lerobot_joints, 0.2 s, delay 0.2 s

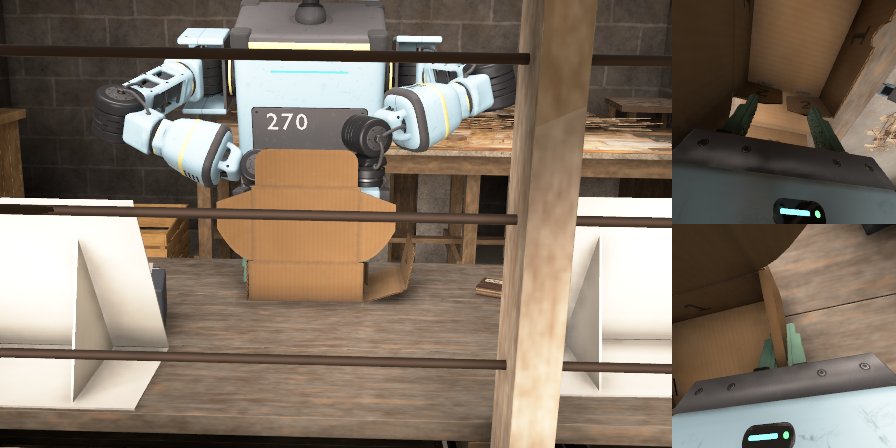R joints 98 26 -105 103 -138 71 -88, 528 -88 24, 53 -1 -85, -1 -100 0, 10. L joints 111 24 -107 85 95 -75 -29, 520 114 80, -1 -1 -100, -100 -1 1, 69. Torso joints 469. Base. Camera 1902 64 491, -97 0 -26, 0 100 1
{"right_j1.pos": 97.8, "right_j2.pos": 25.5, "right_j3.pos": -105.3, "right_j4.pos": 103.0, "right_j5.pos": -137.6, "right_j6.pos": 71.4, "right_j7.pos": -88.2, "right_grip.pos": 9, "left_j1.pos": 110.9, "left_j2.pos": 23.8, "left_j3.pos": -106.7, "left_j4.pos": 85.5, "left_j5.pos": 94.8, "left_j6.pos": -74.7, "left_j7.pos": -28.8, "left_grip.pos": 63, "t1.pos": 469.3, "forward.pos": 0.0, "left.pos": 0.0, "turn_left.pos": 0.0}

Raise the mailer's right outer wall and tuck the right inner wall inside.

{"right_j1.pos": 96.8, "right_j2.pos": 24.6, "right_j3.pos": -106.0, "right_j4.pos": 101.0, "right_j5.pos": -138.8, "right_j6.pos": 70.7, "right_j7.pos": -87.9, "right_grip.pos": 7, "left_j1.pos": 109.8, "left_j2.pos": 23.2, "left_j3.pos": -107.2, "left_j4.pos": 83.7, "left_j5.pos": 95.2, "left_j6.pos": -74.7, "left_j7.pos": -30.2, "left_grip.pos": 64, "t1.pos": 466.8, "forward.pos": 0.0, "left.pos": 0.0, "turn_left.pos": 0.0}
